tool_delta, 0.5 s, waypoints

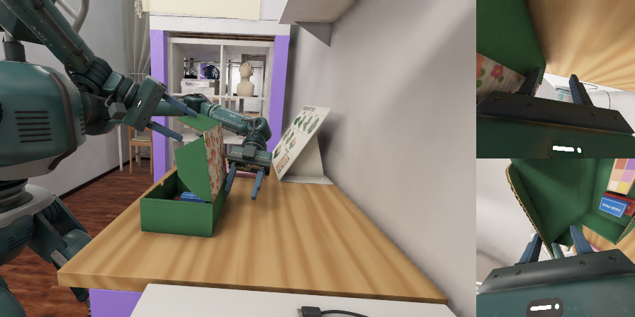R -122 68 611, 84 47 27, -50 86 5, 56. L 18 224 604, -23 64 -73, 97 7 -25, 56. Base. Camera 285, 1 23 97, 100 -5 0

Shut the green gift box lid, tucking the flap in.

R497406504469494513499 L500500500 B500500500
